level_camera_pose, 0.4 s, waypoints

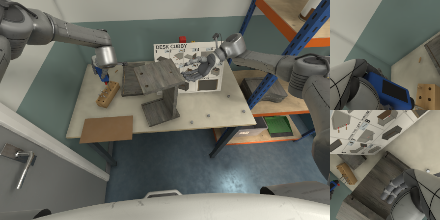R 99 487 556, -94 -9 -34, -9 100 -1, 44, tips 14 20 134, 25 80 135, 6 81 135, -11 81 131. L -346 580 624, -35 94 -1, 46 16 -87, 28, tips 15 -29 133, 28 -79 136, 5 -69 135, -11 -62 130. Base. Head -5 56. Camera 1570, 0 83 56, 100 0 0
R525622389406491466491600499044t500500500i500500500m500500500r500500500 L414645406465594499546516413028t500500500i500500500m500500500r500500500 B500500500 E500500

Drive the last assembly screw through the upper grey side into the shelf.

Ri500501499 L414647406466594499546516413013t508447468i493546478m502512496r500499500
